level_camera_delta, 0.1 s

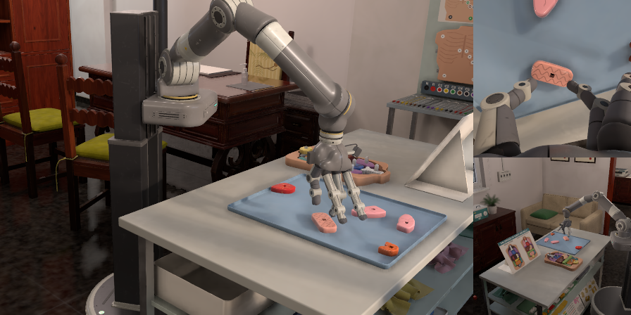R 259 561 1340, 0 100 0, 41 0 -91, 58, tips 0 -41 176, 30 125 157, 0 39 178, -30 124 157. Base. Camera 1450, 1 31 95, 100 -4 0

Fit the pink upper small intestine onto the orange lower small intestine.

R501509500500500500536t500479500i500500500m500520500 B500500500
